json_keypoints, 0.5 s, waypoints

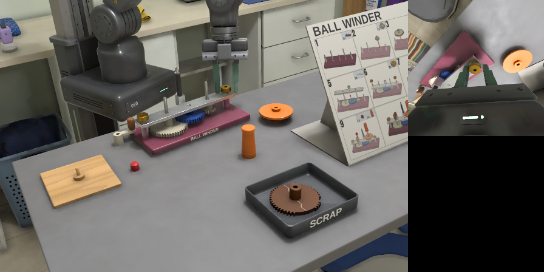R 508 -44 79, 12 -18 -98, 83 56 0, 33. Camera 1176 -895 543, -58 65 -48, 77 63 -7
{"arm": {"points": [494.0, -22.3, 196.0, 486.2, -58.8, 79.0, 530.1, -28.9, 78.7]}}

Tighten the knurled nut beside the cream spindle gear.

{"arm": {"points": [483.9, -41.1, 196.3, 509.7, -68.1, 79.2, 509.4, -14.9, 79.0]}}
